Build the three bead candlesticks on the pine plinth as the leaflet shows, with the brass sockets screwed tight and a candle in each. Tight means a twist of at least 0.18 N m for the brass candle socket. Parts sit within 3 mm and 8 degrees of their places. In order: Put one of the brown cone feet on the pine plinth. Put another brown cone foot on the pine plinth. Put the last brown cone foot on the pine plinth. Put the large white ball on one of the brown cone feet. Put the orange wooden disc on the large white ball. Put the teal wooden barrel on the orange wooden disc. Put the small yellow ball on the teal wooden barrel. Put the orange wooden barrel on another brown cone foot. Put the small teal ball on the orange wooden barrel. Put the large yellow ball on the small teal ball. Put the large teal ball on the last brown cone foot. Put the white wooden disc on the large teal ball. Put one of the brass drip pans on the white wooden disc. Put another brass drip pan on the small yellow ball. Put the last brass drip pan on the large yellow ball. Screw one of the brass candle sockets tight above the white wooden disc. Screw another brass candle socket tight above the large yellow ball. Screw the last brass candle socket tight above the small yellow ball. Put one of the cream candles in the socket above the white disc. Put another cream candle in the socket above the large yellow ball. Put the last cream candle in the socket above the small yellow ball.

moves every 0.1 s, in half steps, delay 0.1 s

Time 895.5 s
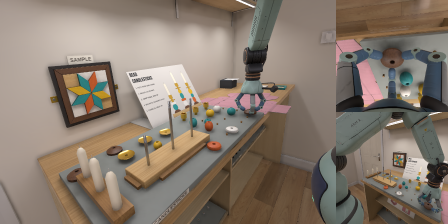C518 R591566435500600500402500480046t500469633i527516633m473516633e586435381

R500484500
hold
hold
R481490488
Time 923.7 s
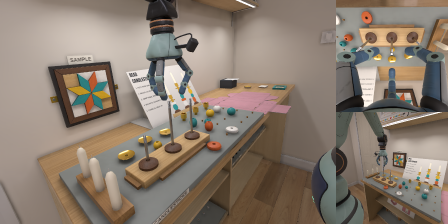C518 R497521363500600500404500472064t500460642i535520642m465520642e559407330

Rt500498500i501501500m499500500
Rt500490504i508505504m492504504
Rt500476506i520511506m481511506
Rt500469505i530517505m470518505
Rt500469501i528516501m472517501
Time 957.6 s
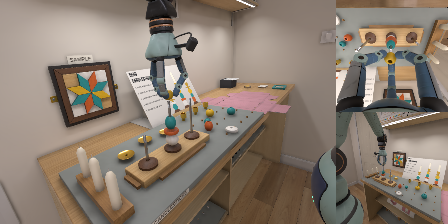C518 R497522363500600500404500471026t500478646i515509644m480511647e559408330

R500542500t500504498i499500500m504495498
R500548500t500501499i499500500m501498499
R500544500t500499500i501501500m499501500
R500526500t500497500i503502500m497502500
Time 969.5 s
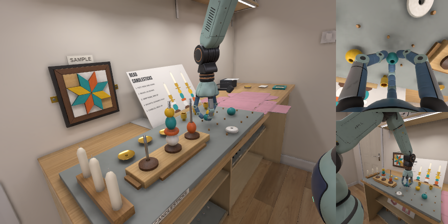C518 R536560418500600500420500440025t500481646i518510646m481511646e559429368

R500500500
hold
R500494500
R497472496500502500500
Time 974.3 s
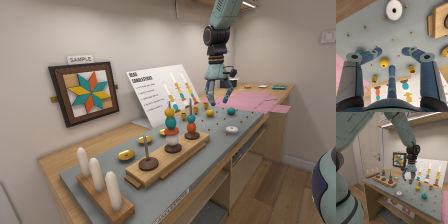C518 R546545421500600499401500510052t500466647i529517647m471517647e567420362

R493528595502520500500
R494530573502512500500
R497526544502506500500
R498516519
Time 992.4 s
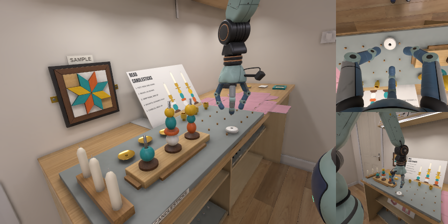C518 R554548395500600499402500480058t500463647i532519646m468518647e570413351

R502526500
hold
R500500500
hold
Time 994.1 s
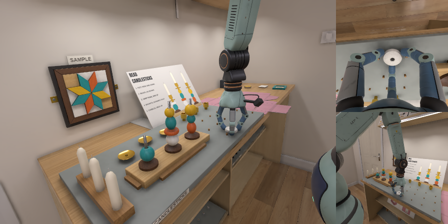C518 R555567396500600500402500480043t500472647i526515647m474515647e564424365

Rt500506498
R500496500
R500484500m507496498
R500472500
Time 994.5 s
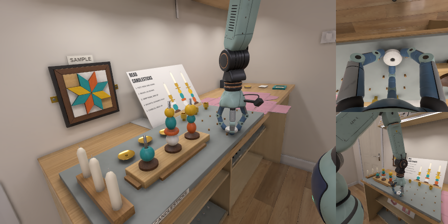C518 R555567396500600500402500480041t500473646i525515646m475515646e564424365

R502464500
R500468500
hold
hold
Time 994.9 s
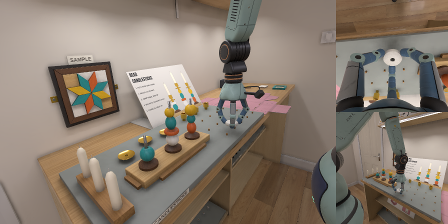C518 R555560396500600500402500480041t500473646i525515646m475515646e566419360

R500500500
hold
R499488496
R494466491
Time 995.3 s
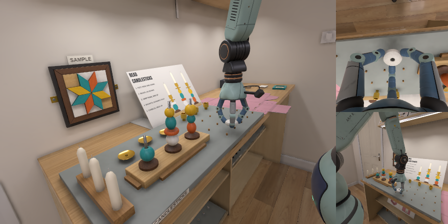C518 R555560396500600500402500480041t500473646i525515646m475515646e566419360

R485446475
R470440453500498500500
R459442437
R452448426498498500500
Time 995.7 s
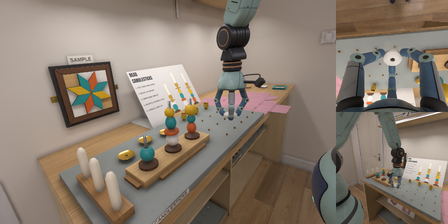C518 R550549388500600501402500479041t500473646i525515646m475515646e568412350

R449456419498498500500
R444464417498498500500
R441466420498496500500
R436466427
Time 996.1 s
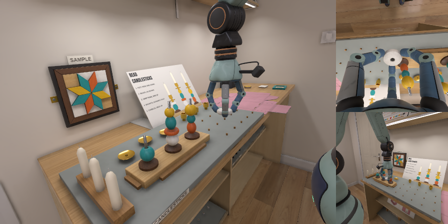C518 R539539371500600501403501478041t500473646i525515646m475515646e570405334

R429468433498498500500
R421468441498496500500
R412464449
R412466457
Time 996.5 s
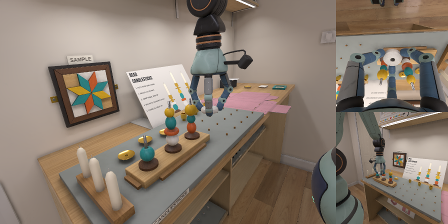C518 R523532356501600501403501475041t500473646i525515646m475515646e570403325

R405468466498498502500
R401470475498496502500
R400474480498496500500
R396484480498496500500
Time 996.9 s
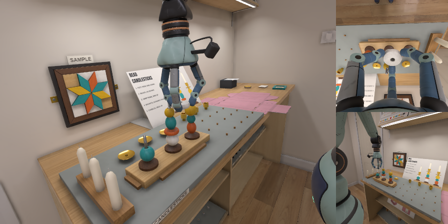C518 R502524349500600501404501473041t500473646i525515646m475515646e565404324

R401506484
R416536487498498502500
R441556492
R469558496
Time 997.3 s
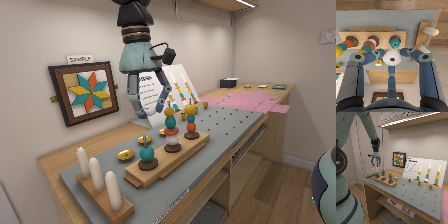C518 R483528345501600500404501472041t500473646i525515646m475515646e550411326

R489544498
R500522500
hold
R500500500
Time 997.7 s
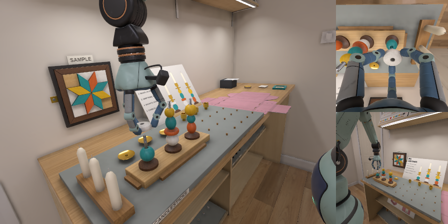C518 R480536345500600500404500471041t500473646i525515646m475515646e543415328

hold
R500504500
R502514502
R502520502
R500522500
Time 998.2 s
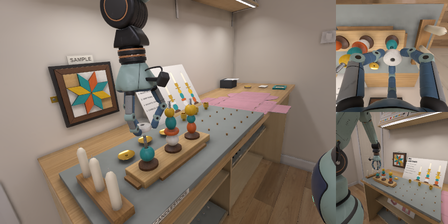C518 R480537345500600500404500472041t500473646i525515646m475515646e542416328

R500524500
R500528500
R500534500t500503499i496498499m504498499
R500538500t500501500i499500500m501500500
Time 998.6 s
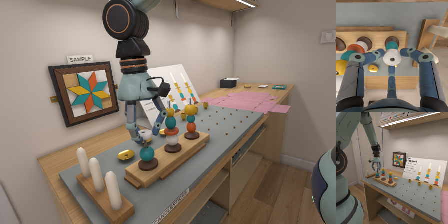C518 R480542345500600500404500471041t500473646i525515646m475515646e540418329

R500530500t500498500i502501500m498501500
R500514500t500496500i503502500m497502500
Rt500491500i506504500m494504500
Rt500492500i506503500
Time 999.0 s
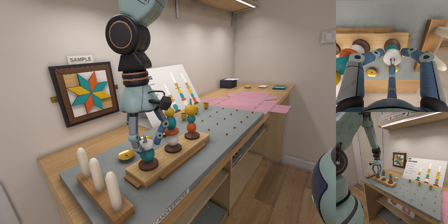C518 R480548345500600500404500471045t500471647i527516646m473516646e536421331

R500500500i503502500m496502500
Ri501500500
R500488500
R500470500
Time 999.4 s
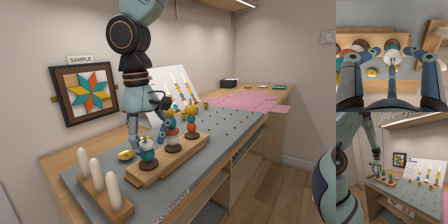C518 R480548345500600500404500471058t500463647i532519646m468519646e536421331

R500456500
R500446500
R500460500
R500484500
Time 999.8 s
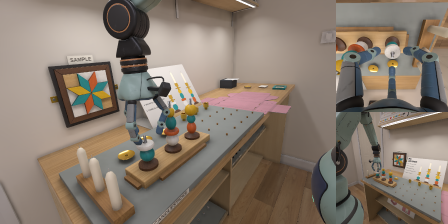C518 R480539345499600500404499472058t500463647i532519646m468519646e541417329

hold
hold
hold
Rt500496501i503502501m497502501
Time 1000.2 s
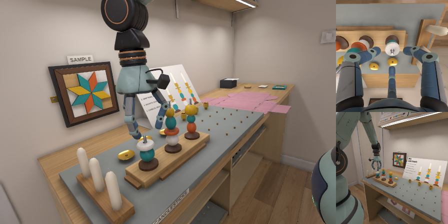C518 R480537345500600500404500471058t500463647i532519646m468519646e542416329

Rt500484504i514508504m486508504
Rt500468503i528516503m472516503
Rt500463499i531518500m469518500
Rt500473497i527515496m474515496
Rt500484497
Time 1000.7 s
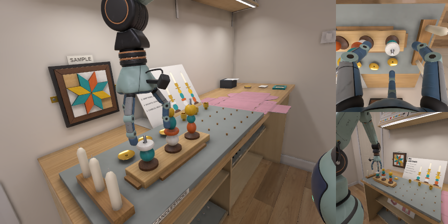C518 R480537345500600500404500471114t500434650i556532650m444532650e542416329

Rt500492498
hold
Rt500499499
R500498500t500504500i496498500m503498500
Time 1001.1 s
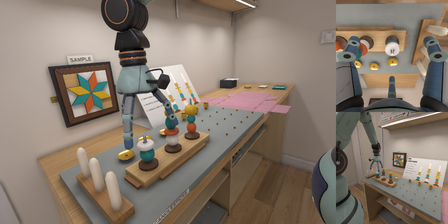C518 R480537345500600500404500471142t500417647i571540646m430541647e542416329

R500490500t500514500i489494500m511494500
R500478500i489494500
R496472503500498500500t500510500i490494500m510494500
R491474506500496500500t500506500i490494500m510494500
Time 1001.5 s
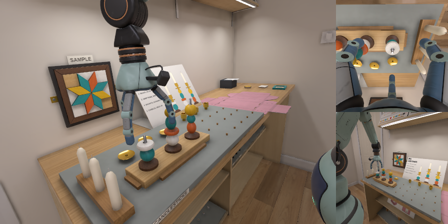C518 R480535345500600500404500472126t500429647i562535647m439536647e544415328

R486486513500494500500t500505500i490494500m510494500
R481500518500492500500t500505500i490494500m510494500
R479508519500490500500t500506500i490494500m510494500
R479514519500490500500t500508500i490494500m510494500
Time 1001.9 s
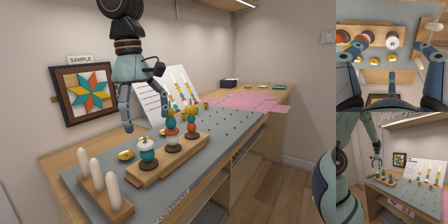C518 R478532348500600500406500467104t500436647i550529647m450529647e543415329

R481518518500490500500t500509500i490494499m510494499
R483520516500488500500t500509500i489494495m510494495
R483520516500488500500t500509500i489494491m510494491
R483520516500490500500t500509500i492496491m508495491
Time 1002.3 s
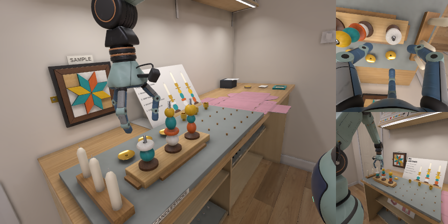C518 R473535352500600500409500459079t500446647i538522645m462522645e539419331

R483520516500490502500t500511496m504498494
R483520516500488502500t500512492i497499495m503498495
R484520513500488500500t500512489i498499497
R484520513500490500500t500508495i498499499m502499499
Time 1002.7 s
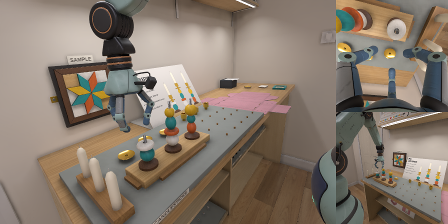C518 R470540355500600500412500452057t500459643i530517636m470517636e534423334

R485522515500490502500t500503501i495497497m505497497
R485522515502488502500t500498502i500500499m500500499
R485522515502488500500t500501497
R482522514500490500500t500501496
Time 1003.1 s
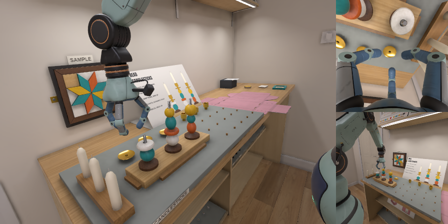C518 R466544358500600500417500445047t500466640i526515633m474515633e531428336

R484522513500490500500t500501496
R486522513500488500500
R486524513500490502500t500501498
R486524513500492502500
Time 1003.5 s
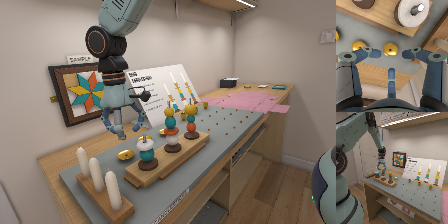C518 R463549361501600500422500438050t500466635i528516633m472516633e527433338

R488524511500494500500
R491526508500496500500
R495520505
hold
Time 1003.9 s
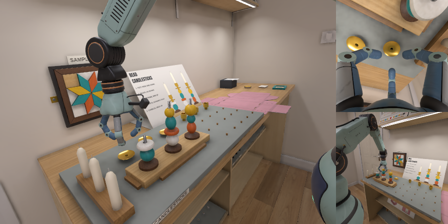C518 R460555363500600500425500434049t500467634i528517633m472516633e523438340

hold
R502520498
R500540498
R500546498
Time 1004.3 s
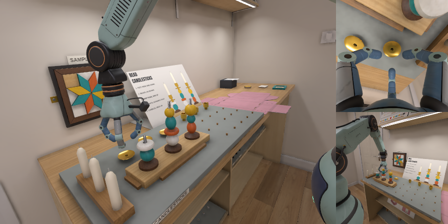C518 R460557364500600500425500434049t500467634i528517633m472516633e522439340

R500544500
R502536500
R500522500
R500510500
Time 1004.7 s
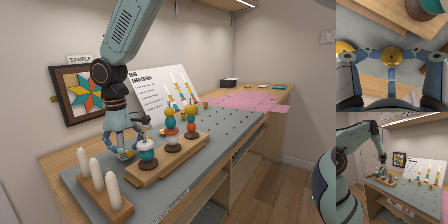C518 R460567363500600500425500434049t500467634i528517633m472516633e519445342

hold
hold
Rt500504499i496497499m504498499
hold
Rt500504499
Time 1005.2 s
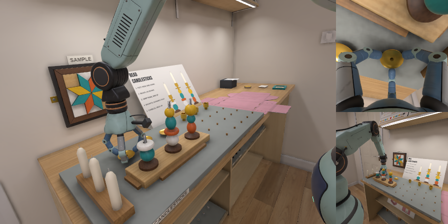C518 R460568363500600500425500434047t500469633i527516633m473516633e519445342

Rt500499500i498499499m502499499
Rt500501499i495497497m505497497
Rm505497498
Ri495498498
Rt500503500i494498498
Rt500504499i494497497m506497497
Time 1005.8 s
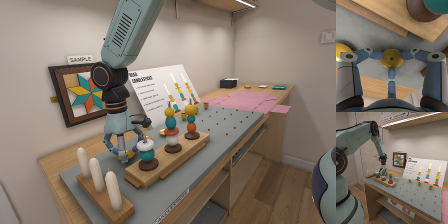C518 R460568363500600500425500434045t500469633i526514632m474515632e519445342

Ri493496497m507496497
R500500500t500505498i492496496m508496496
R500496500i492495496m509496496
R500488500t500506498i491495496m510495496
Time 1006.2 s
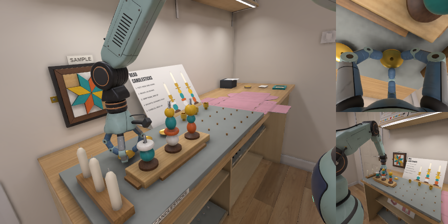C518 R460568363500600500425500434044t500469633i526515632m474515632e519445342

R500480500
R500474500
R500472500
R500474500
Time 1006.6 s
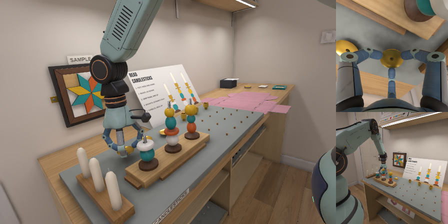C518 R460563363500600500425500434044t500469633i526514633m474514633e520443341

R498484500
hold
hold
hold
R502476498500502500500
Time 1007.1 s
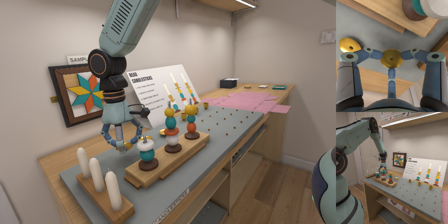C518 R460561363500600500425500434044t500469633i526514633m474514633e521441341

R505450495500508500500
R516428487500520500500
R526420476500528500500
R539426463500532498500
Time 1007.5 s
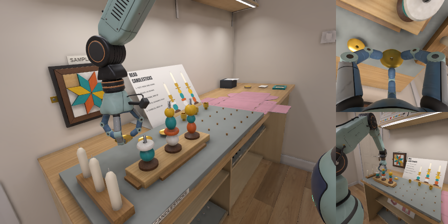C518 R461551362500600500420500440044t500469633i526514633m474514633e526434339

R552438453500534498500
R558454445500532498500
R560466445500530500500
R550484455500520500500
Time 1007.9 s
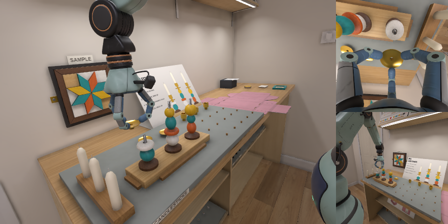C518 R472537352500600500408500461044t500469633i526514633m474514633e537421332

R534502468500510498500
R517506482
R505502495498502498500
hold
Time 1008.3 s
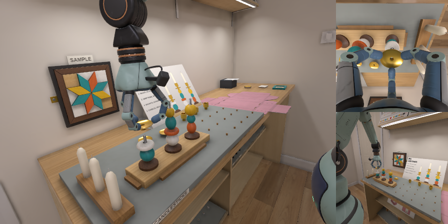C518 R480536345500600501404500471044t500469633i526514633m474514633e543415328

hold
R498512500
R498522500
R498524502
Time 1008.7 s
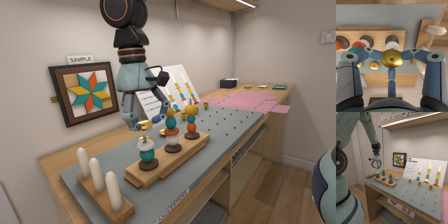C518 R480537345500600500404500472044t500469633i526514633m474514633e542416328

R500524502
R502528500
R500530498t500505498i494496497m507496497
R500518500t500502499i498499499m502499499
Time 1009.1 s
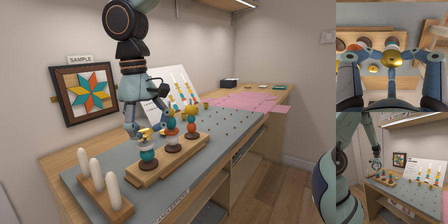C518 R480543345500600500404500471044t500469633i526514633m474514633e539418330

Rt500499501i501501500m499501500
Rt500496504i503502501m497502501
Rt500493508i505503504m495503504
Rt500492508i508505509m492505509
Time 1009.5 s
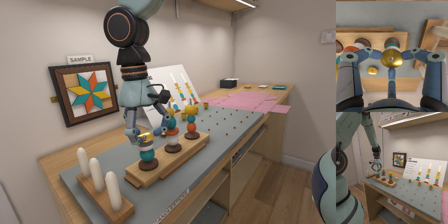C518 R480545345500600500404500471046t500468635i527515633m473515633e538419330

Rt500493506
Rt500498502
Rt500499500
hold
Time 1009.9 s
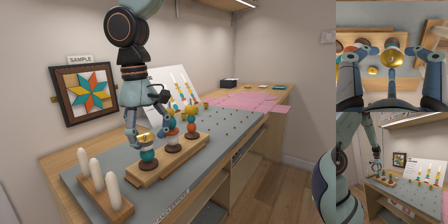C518 R480545345500600500404500471065t500459643i535520641m465520642e538419330

Rt500500499
hold
hold
hold
R500476500
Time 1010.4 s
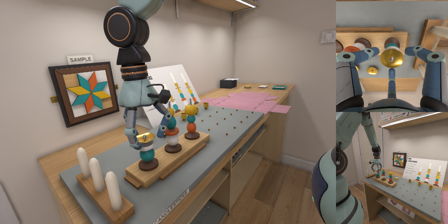C518 R480545345500600500404500471064t500460642i535520642m465520642e538419330

R497456505t500502498i495497494m505497494
R479462529500506500500t500505493
R459482557500512500500t500505494i496498494m504498494
R451512577500518500500i498499496m502499496
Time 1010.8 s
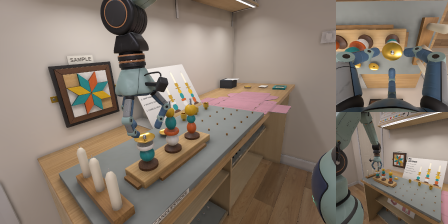C518 R478538348500600500404500473056t500463640i531518637m469518638e540418330

R454532585500522500500
R470540594502524500500t500501499
R487542597502524502500t500501500i499499500m502499500
R506544599500524502500t500501501i495497498m505497498
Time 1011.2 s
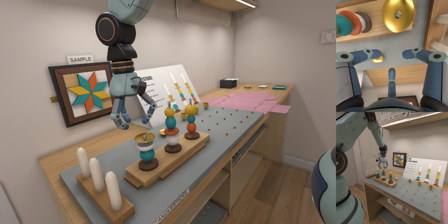C518 R469543366501600500401501488051t500466636i529517634m471517634e532428339

R518544590500522502500t500500499i500500501m501500500
R518544570502516502500t500501498i501501500m499501500
R511540545502510500500
R504522520
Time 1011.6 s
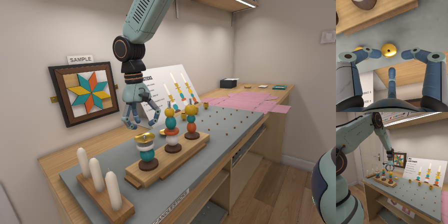C518 R471553385500600499400500504048t500467635i527516634m473516633e530437350

R501508506
hold
hold
R500520498
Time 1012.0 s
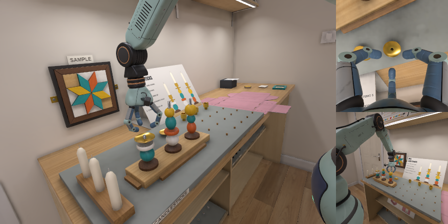C518 R472556388500600500400500506050t500467634i528517634m472516634e529439352

R500540498
R500548500
R500544500
R500536500
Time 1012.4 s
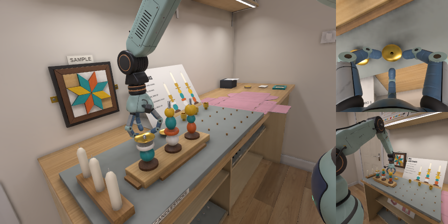C518 R472563387500600500400500506050t500467634i528517634m472517634e527443353

R500522500
R500510500
hold
hold
